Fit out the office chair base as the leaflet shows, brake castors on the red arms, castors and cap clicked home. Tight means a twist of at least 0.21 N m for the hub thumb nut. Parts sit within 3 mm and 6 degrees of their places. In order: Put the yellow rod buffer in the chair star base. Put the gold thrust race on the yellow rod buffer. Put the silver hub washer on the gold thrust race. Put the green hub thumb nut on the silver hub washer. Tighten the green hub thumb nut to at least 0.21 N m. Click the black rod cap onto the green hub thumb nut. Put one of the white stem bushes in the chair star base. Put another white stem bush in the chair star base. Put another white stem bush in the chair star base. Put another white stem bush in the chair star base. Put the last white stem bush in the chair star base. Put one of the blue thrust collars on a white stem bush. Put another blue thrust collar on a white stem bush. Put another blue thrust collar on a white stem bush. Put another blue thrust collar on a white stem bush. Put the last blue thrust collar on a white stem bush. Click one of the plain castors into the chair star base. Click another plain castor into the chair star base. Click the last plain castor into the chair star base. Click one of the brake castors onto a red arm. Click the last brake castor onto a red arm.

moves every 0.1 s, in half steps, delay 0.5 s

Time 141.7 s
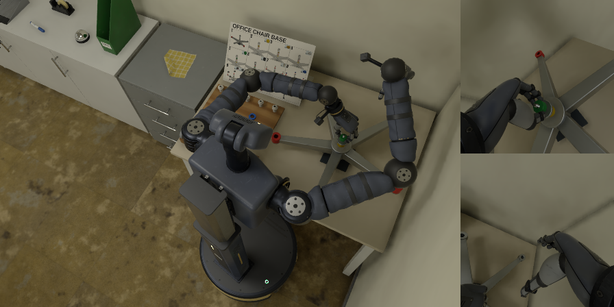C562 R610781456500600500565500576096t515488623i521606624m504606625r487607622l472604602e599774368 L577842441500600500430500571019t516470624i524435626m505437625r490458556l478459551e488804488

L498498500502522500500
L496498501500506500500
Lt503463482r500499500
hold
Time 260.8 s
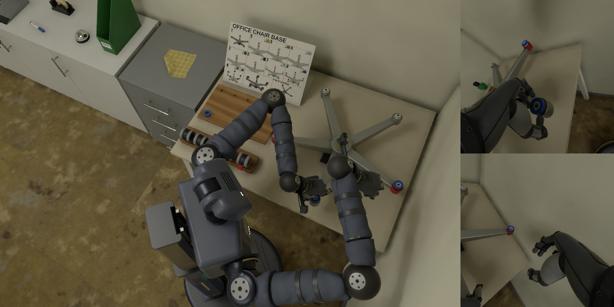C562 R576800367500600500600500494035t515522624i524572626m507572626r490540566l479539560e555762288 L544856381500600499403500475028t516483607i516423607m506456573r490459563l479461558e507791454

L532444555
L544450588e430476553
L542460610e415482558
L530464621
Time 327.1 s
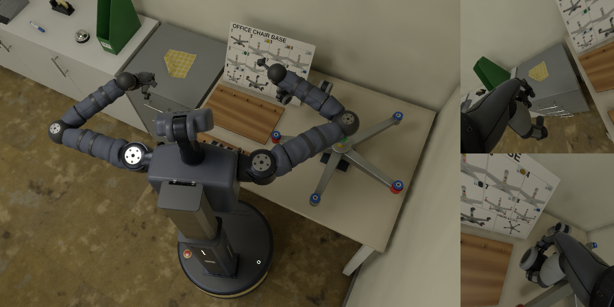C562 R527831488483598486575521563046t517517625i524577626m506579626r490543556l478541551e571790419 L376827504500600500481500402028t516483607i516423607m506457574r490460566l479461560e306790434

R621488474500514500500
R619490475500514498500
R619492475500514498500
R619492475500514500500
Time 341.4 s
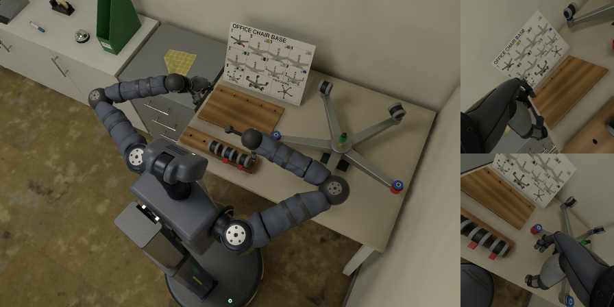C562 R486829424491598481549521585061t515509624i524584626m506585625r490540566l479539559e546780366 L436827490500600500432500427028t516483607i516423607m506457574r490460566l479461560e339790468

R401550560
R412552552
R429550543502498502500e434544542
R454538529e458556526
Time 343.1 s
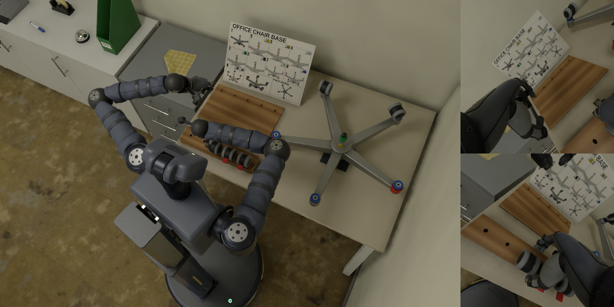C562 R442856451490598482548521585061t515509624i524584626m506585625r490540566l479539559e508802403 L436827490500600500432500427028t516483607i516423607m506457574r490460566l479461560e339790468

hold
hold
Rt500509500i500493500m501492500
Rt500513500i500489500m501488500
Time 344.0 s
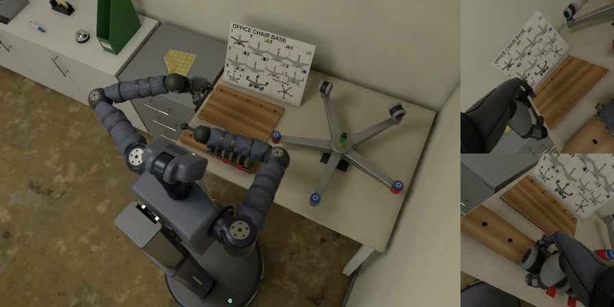C562 R442865451490598482548520585050t515515624i524580626m507580626r490540566l479539559e508810403 L436827490500600500432500427028t516483607i516423607m506457574r490460566l479461560e339790468

R500500500t505546482m500475491r500500497
R500494500t505547481i497474494m500473491r500500497l501501498
R502482500l501501498
R500466500r500500497l501501498
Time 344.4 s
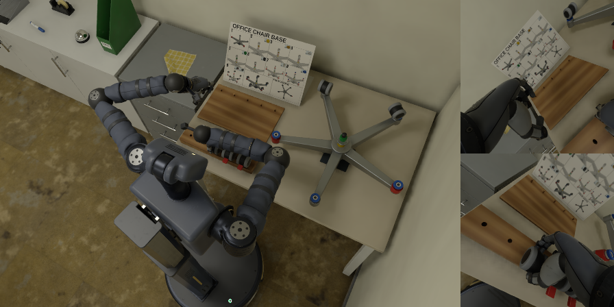C562 R442865451490598482548521585047t515516624i524579625m506579625r490540565l479539558e508810403 L436827490500600500432500427028t516483607i516423607m506457574r490460566l479461560e339790468

R500452500i498474493l500500498
R502440500m500473490r500501497l500500498
R504430499e505450503
R511416494r500501498l500501498e512410498 Le500500500
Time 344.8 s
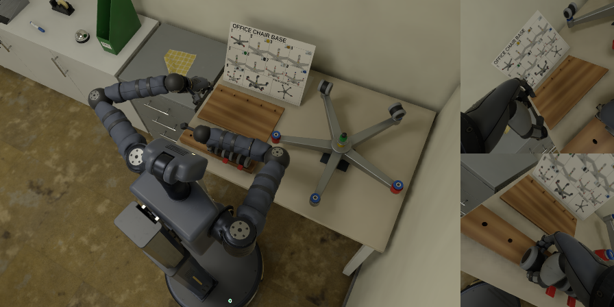C562 R442864451490598482548521585046t515518624i524578625m505579626r490540561l479540555e508809403 L436827490500600500432500427028t516483607i516423607m506457574r490460566l479461560e339790468

R522398484498500500500e526380485
R539390471498498500500e535366467
R556396460r499501499l500501499e549372446
R572410448e561396430
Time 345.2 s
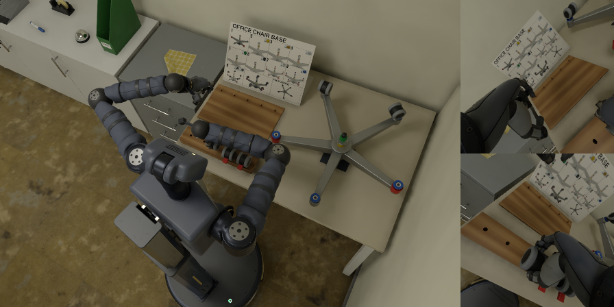C562 R442852451490598482548520585046t515518624i525578625m506579626r490541558l479540553e508801403 L436827490500600500432500427028t516483607i516423607m506457574r490460566l479461560e339790468

R583426440e573436422
R592442435r500502499e582470416
R599456429498500500500e585486408
R603468427
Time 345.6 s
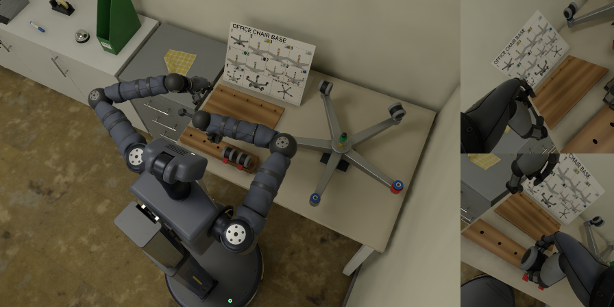C562 R452828444490598482547521586046t515517624i525578625m506579626r490542557l478542551e516775397 L436827490500600500432500427028t516483607i516423607m506457574r490460566l479461560e339790468

R603476427498498500500
R605486426
R605494426
R605498426498500500500
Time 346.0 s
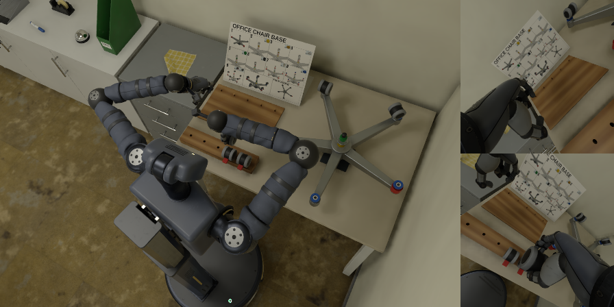C562 R468817432490598482547521586046t515517624i525578625m506579626r490543556l478542551e532766379 L436827490500600500432500427028t516483607i516423607m506457574r490460566l479461560e339790468

R604504424
R602508425
R603512427498498498500e514540363
R603516427e502548365
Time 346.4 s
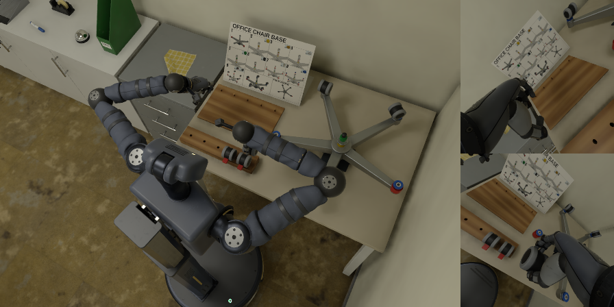C562 R493814414489598481546522586046t515518624i525578625m506579626r490543556l478542551e548770354 L436827490500600500432500427028t516483607i516423607m506457574r490460566l479461560e339790468

R603520427498500500500
R601526427498500500500
R601530427
R592536433
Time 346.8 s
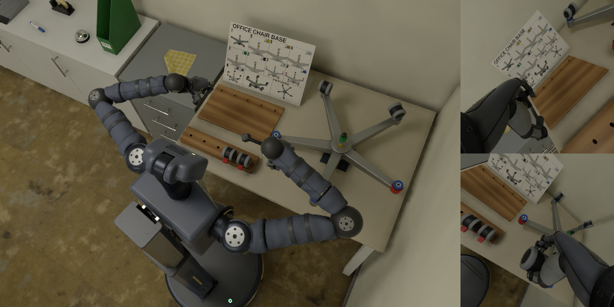C562 R512815400489597481546522586046t515518624i525578625m506579626r490543556l478542551e554779325 L436827490500600500432500427028t516483607i516423607m506457574r490460566l479461560e339790468

R579538443
R558536459498498500500t506547480i496474493
R536528475
R518518489
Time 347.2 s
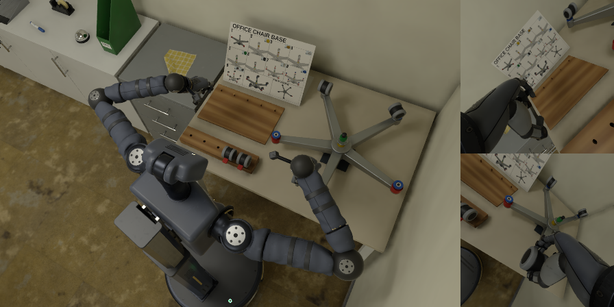C562 R533821384489597480545523586046t515518624i525578625m506579626r490543556l478542551e550789298 L436827490500600500432500427028t516483607i516423607m506457574r490460566l479461560e339790468

hold
hold
hold
hold
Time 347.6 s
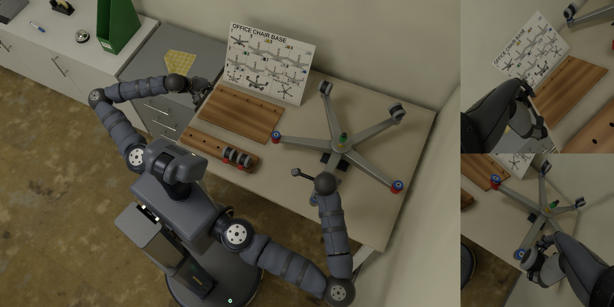C562 R547829374488597479544524586046t515518624i524578625m506579626r490543556l478542551e544793285 L436827490500600500432500427028t516483607i516423607m506457574r490460566l479461560e339790468

R491502504500500498500
R481508507499500496500
R474512513497500494500
R472514515
R478516512499500496500
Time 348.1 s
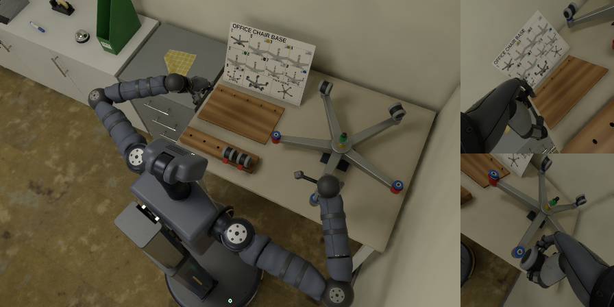C562 R547829374489597479544524586046t515518624i524578625m506579626r490543556l478542551e543793285 L436827490500600500432500427028t516483607i516423607m506457574r490460566l479461560e339790468

R489518506500500498500
R496516501
R500510498
R500504500
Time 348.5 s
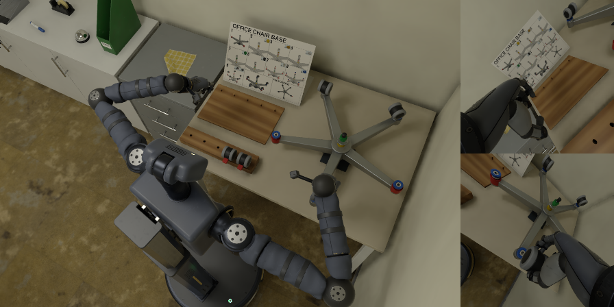C562 R543831376492597477545524586046t515518624i524578625m506579626r490543556l478542551e545793288 L436827490500600500432500427028t516483607i516423607m506457574r490460566l479461560e339790468

hold
R500500500
hold
hold
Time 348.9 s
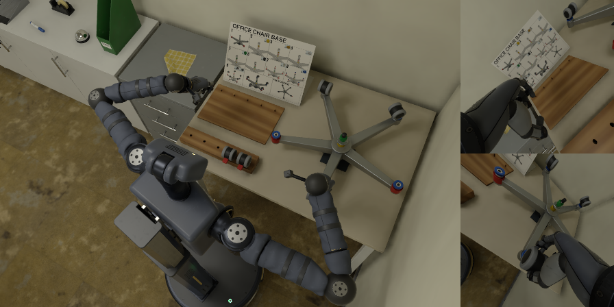C562 R541835377493597477545524586046t515518624i524578625m506579626r490543556l478542551e545794288 L436827490500600500432500427028t516483607i516423607m506457574r490460566l479461560e339790468

hold
R500508500
R500518500
R498524500
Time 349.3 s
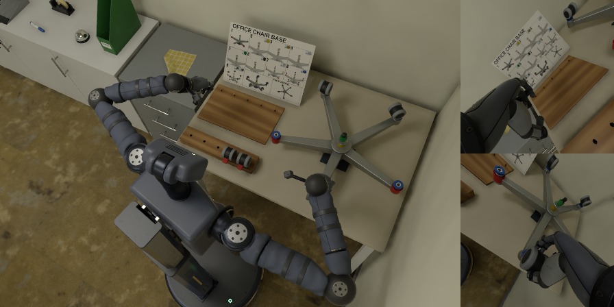C562 R541835377493597477545524586046t515518624i524578625m506579626r490543556l478542551e545794288 L436827490500600500432500427028t516483607i516423607m506457574r490460566l479461560e339790468

R498526500
R500524500
R500522500
R498520500
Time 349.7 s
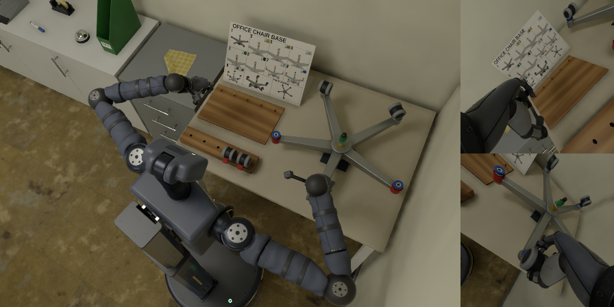C562 R541837377492597477545524586046t515518624i524578625m506579626r490543556l478542551e545794288 L436827490500600500432500427028t516483607i516423607m506457574r490460566l479461560e339790468

R498528500
R498532500
R498534498
hold
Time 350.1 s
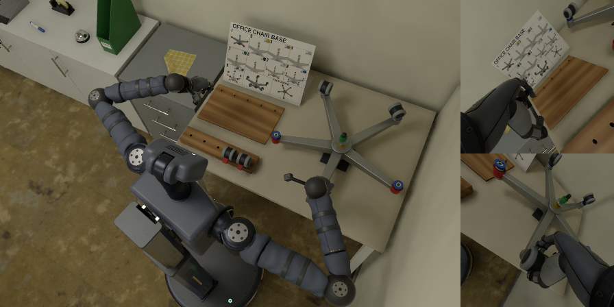C562 R541841377493597477546523586046t514517624i524577625m506579625r490543556l478542551e545795287 L436827490500600500432500427028t516483607i516423607m506457574r490460566l479461560e339790468

R497532496i498479495m500477493
hold
hold
R497522496
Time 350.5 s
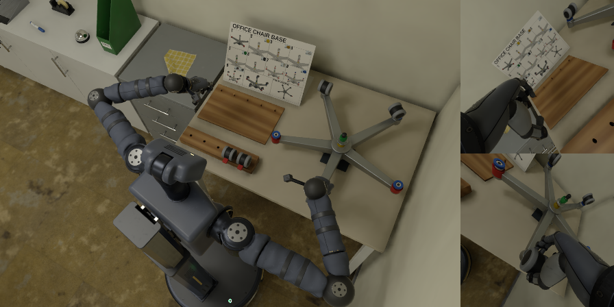C562 R542842378494597478546522586047t514513624i523574625m505576624r490543556l478542551e545795287 L435827490500600500432500427028t516483607i516423607m506457574r490460566l479461560e339790468

R497510496
R497502496
R497494496
R498494498
R496496499t506548481i498475493m501475490
hold
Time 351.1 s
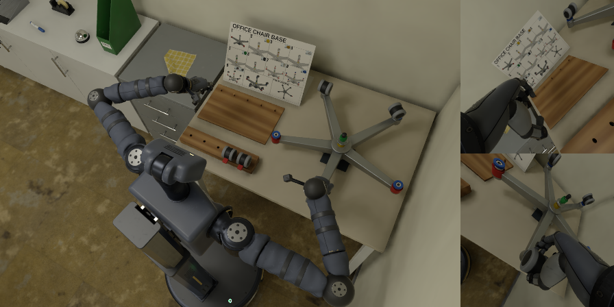C562 R541842378494597478546522586046t513514624i523574625m504576625r490543556l478542551e545795288 L435827490500600500432500427028t516483607i516423607m506457574r490460566l479461560e339790468

hold
R496494501
R496492501
hold
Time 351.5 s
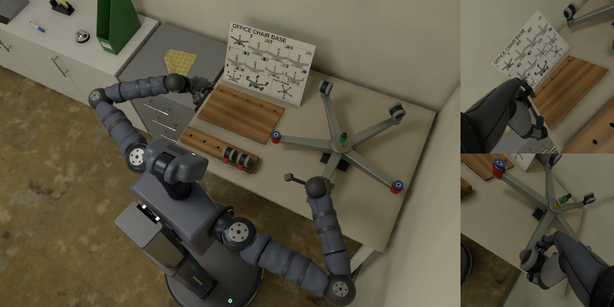C562 R542841377492597477546524586046t514516624i524576625m505578626r490543556l478542551e545795288 L436827490500600500432500427028t516483607i516423607m506457574r490460566l479461560e339790468

hold
Rt502526494i498487497m500486496
Rt499500500i500499500m500499500
Rt500499500i500501500m500501500
Rt500497500i500502500m500502500
Rt500497500i500503500m500503500
Rt501492500i500507500m500507500r500499502l500499501
Ri500509500m501509499r500496504l501497503
Rt501496500i499505500m501505499r500499505l500499504
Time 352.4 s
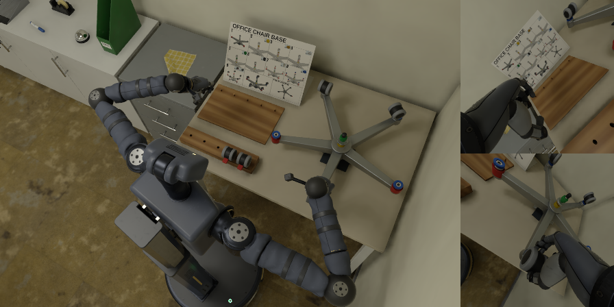C562 R542841377492597477546524586049t514515624i524578625m505579626r490543556l478542551e545795288 L436827490500600500432500427028t516483607i516423607m506457574r490460566l479461560e339790468

Rt501500500i499500499m501499499r500499503l500499503
Ri500497500r500501505l501499506
Ri500498500m500497500
hold
